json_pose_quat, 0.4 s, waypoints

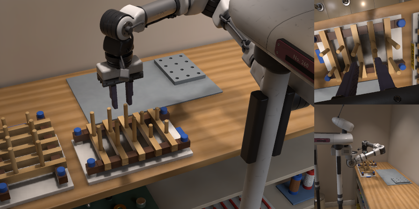R 453 363 201, 0 0 -100, -4 100 -1, 30. Base. Camera -469 652 855, 76 -32 -57, -39 -92 0
{"arm": {"position": [0.453, 0.363, 0.201], "rotation": [0.000, -0.022, 1.000, -0.002], "gripper": 0.030}, "base": [0.000, 0.000, 0.000]}

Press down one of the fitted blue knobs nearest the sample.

{"arm": {"position": [0.430, 0.420, 0.187], "rotation": [0.001, 0.208, 0.978, 0.000]}}
